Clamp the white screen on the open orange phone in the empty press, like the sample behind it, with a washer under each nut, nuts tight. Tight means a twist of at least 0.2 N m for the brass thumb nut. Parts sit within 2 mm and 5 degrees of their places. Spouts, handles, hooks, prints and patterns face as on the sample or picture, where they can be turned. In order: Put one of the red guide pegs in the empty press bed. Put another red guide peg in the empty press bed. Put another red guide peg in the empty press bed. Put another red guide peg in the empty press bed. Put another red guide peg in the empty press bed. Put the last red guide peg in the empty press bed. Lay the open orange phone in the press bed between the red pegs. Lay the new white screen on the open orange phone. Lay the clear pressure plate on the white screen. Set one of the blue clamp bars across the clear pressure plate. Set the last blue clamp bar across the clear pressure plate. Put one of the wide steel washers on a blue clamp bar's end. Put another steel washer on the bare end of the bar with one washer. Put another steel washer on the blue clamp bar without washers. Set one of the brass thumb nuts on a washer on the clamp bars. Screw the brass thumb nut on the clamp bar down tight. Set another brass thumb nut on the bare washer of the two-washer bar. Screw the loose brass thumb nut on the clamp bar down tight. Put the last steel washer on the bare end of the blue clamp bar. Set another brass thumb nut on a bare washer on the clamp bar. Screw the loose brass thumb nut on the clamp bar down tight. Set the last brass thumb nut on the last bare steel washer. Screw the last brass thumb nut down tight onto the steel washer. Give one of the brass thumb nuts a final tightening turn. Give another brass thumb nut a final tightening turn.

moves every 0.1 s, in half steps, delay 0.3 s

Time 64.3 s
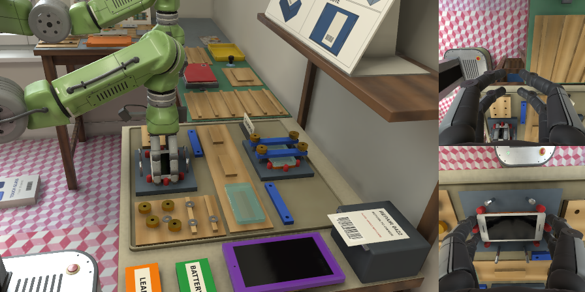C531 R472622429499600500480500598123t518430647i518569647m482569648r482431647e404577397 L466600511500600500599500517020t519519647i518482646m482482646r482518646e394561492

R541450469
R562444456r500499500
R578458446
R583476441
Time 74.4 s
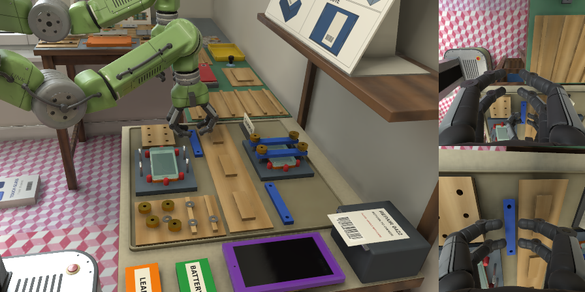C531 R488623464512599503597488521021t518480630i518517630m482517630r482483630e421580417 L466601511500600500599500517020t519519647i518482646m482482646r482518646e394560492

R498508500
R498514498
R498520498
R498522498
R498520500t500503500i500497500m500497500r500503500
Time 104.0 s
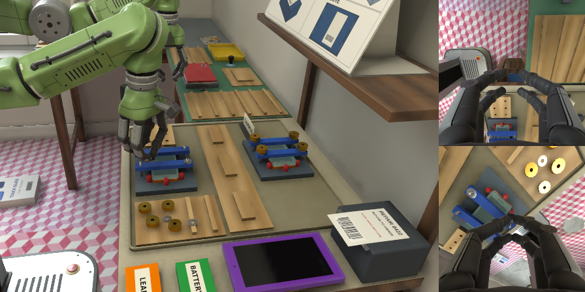C531 R460608419496600502447500415003t518491646i518510647m482506646r482494646e392567391 L466600511500600500599500517020t519519647i518482646m482482646r482518646e395561493

hold
hold
R498500500
hold
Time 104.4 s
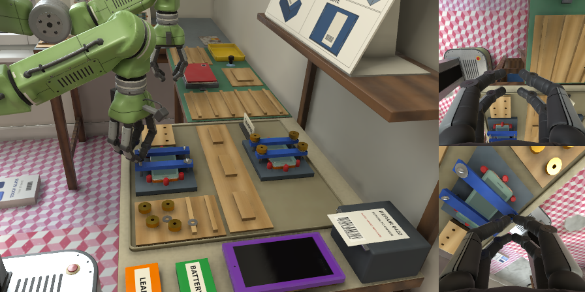C531 R457612422495600503447500415003t518491646i518510647m482506646r482494646e391568391 L466601511500600500599500517020t519519647i518482646m482482646r482518646e395561493

R500502500
hold
R500506498
R498510498
R498512500
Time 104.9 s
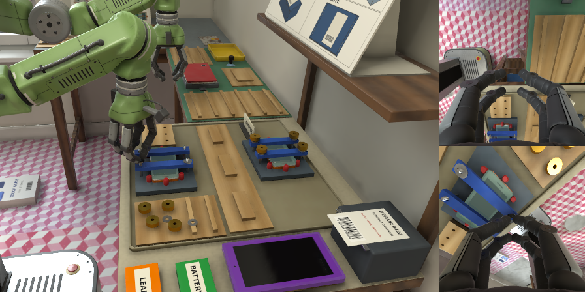C531 R457612422495600503447500416003t518491646i518510647m482506646r482494646e391569391 L466600511500600500599500517020t519519647i518482646m482482646r482518646e395561493

R498508500
R498504500
hold
hold
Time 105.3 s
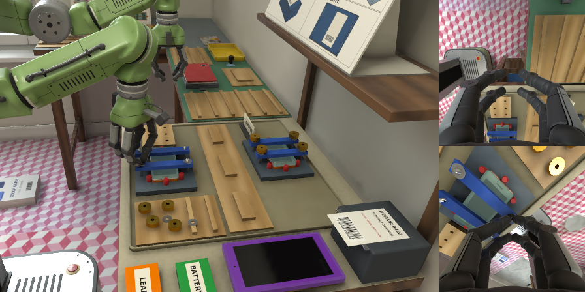C531 R457614421495600503446500416003t518491646i518510647m482506646r482494646e391570391 L466600511500600500599500517020t519519647i518482646m482482646r482518646e395561493

hold
Rt500504498i500493497m500495498r500505498
R498498500t500501499i500497498m500501499r500500499
R498496500t500496500i500503500m500507501r500494501
Rt500495501i500505500m500508501r500492501
Rt500495501
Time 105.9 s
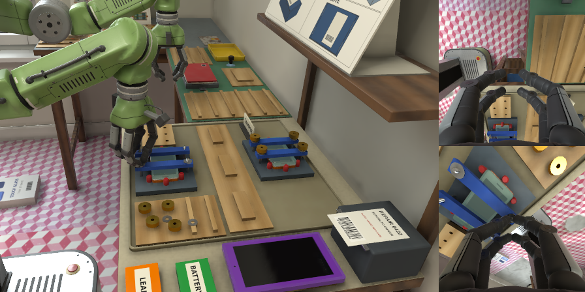C531 R457615422495600503447500415003t518491646i518510647m482506646r482494646e391570391 L466600511500600500599500517020t519519647i518482646m482482646r482518646e395561493

hold
Ri500501500
R498498498m500501500
R498496498
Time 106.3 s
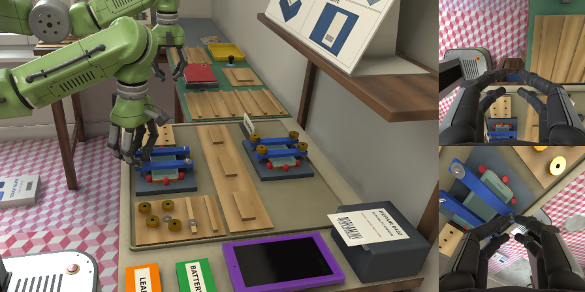C531 R457614422495600503447500416011t518486647i518514646m482513646r482487647e391570391 L466600511500600500599500517020t519519647i518482646m482482646r482518646e395561493

R505480491500502500500
R515466480
R534476458500506500500
R551500438500508500500
R565518424500508500500
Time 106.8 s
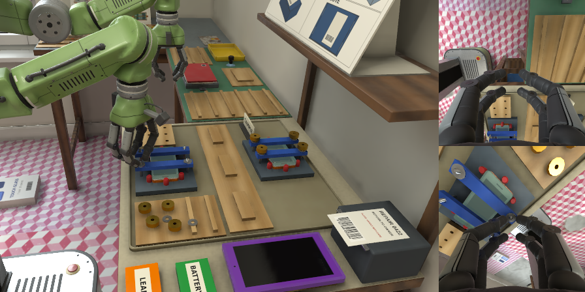C531 R458613421495600503446499416013t518485647i518515646m482514647r482485647e391569391 L466600511500600500599500517020t519519647i518482646m482482646r482518646e395561493

R567524420500508498500
R567526420500508498500
R565524420500508498500
R565524422498510498500
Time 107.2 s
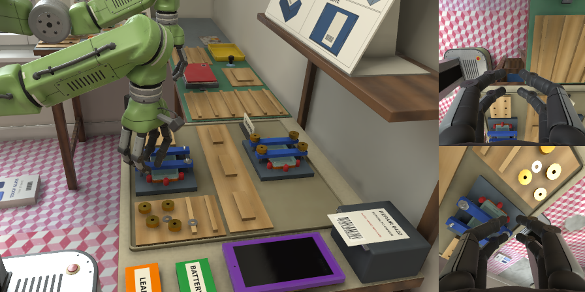C531 R467612410494600503442500418013t518485647i518515646m482515647r482485647e398567391 L466600511500600500599500517020t519519647i518482646m482482646r482518646e395561493

R560522429498508498500
R543516447498506498500
R526508469
R510502487
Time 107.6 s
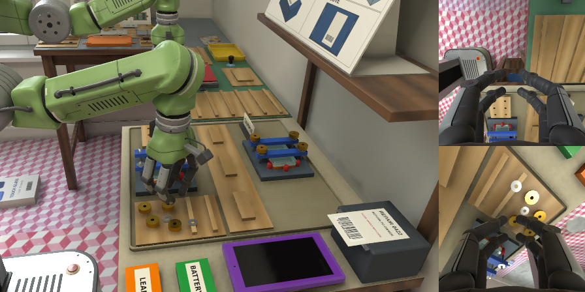C531 R481617394495600504437500422013t518485647i518515646m482515647r482485647e409568389 L466600511500600500599500517020t519519647i518482646m482482646r482518646e395561492

hold
hold
hold
R498500500
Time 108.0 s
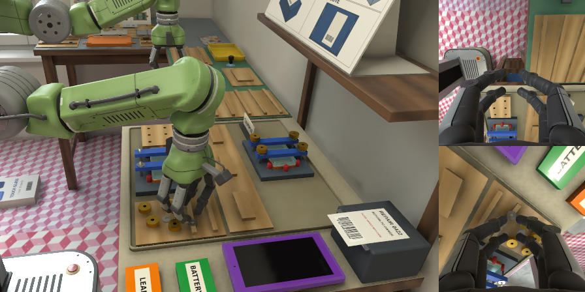C531 R488620386495600504435500424013t518485647i518515646m482515647r482485647e415568387 L466600511500600500599500517020t519519647i518482646m482482646r482518646e394561492

hold
R498502500
R500508500
R500512502502502500500
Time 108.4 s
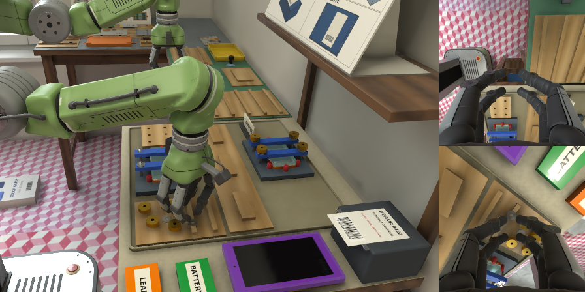C531 R488620386496600504435500424013t518485647i518515646m482515647r482485647e414568387 L466600511500600500599500517020t519519647i518482646m482482646r482518646e395561492

R500514500
R498510500500500500500
R498504500
hold
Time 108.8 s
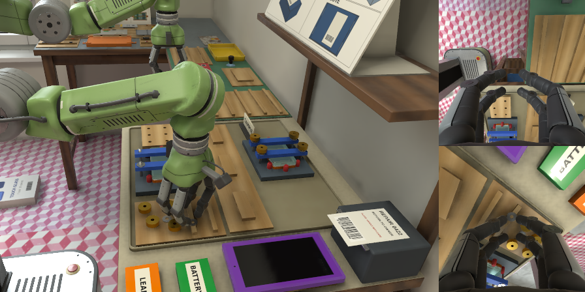C531 R488622386495600505435500424013t518485647i518515646m482515647r482485647e415569387 L466600511500600500599500517020t519519647i518482646m482482646r482518646e395561492

Rt500503500m500497500r500503500
Rt500506500m500495500r500505500
Rr500505500
Rt500499500m500495500r500506500
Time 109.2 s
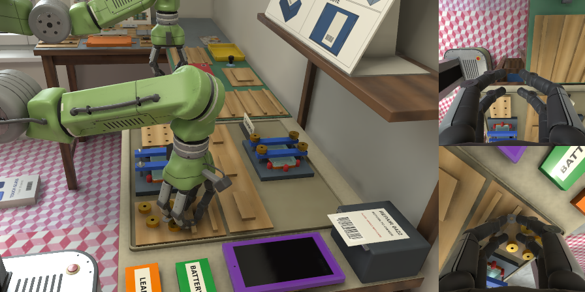C531 R488623386495600504435500424013t518485647i518515646m482515647r482485647e415570387 L466600511500600500599500517020t519519647i518482646m482482646r482518646e395561492

Rm500495500r500506500
Rm500495500r500506500
Rt500504498i500497499m500498498r500503498
Rt500509497i500492497m500493496r500507496
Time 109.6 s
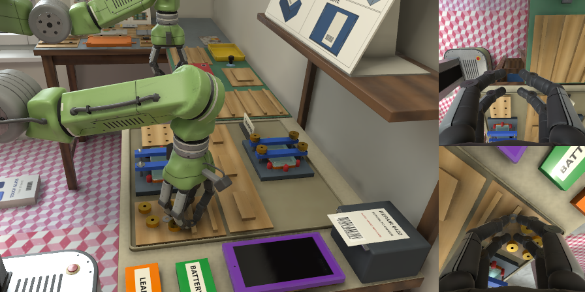C531 R488623386495600504435500424011t518488647i518515647m482509647r482491647e415570387 L466600511500600500599500517020t519519647i518482646m482482646r482518646e395561492

Ri500492497
hold
hold
R498478502
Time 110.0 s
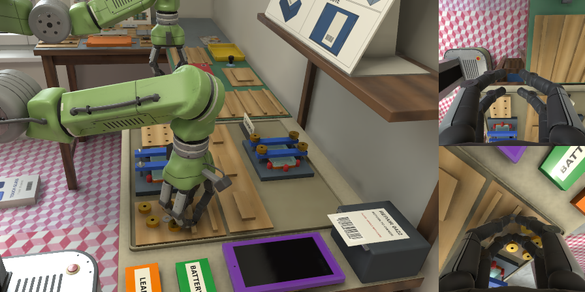C531 R488623386495600504435500424003t518492645i518512645m482507646r482494646e415570387 L466600511500600500599500517020t519519647i518482646m482482646r482518646e395561492

R497458508
R494458529
R488474555
R487482583
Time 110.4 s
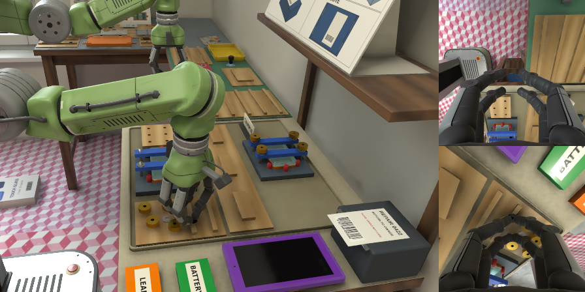C531 R488620386495600504435500424003t518493645i518511645m482507646r482494646e415569387 L466601511500600500599500517020t519519647i518482646m482482646r482518646e395561492

R484482601
R483484609
R481484608
R483484609
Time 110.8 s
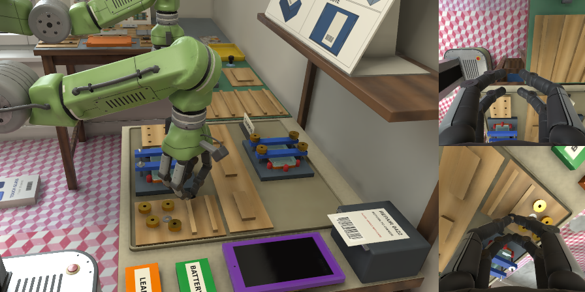C531 R486614399495600504435500424003t518493645i518511645m482507646r482494646e414567390 L466600511500600500599500517020t519519647i518482646m482482646r482518646e395561492

R483484609
R483484607
R485488599
R488502573
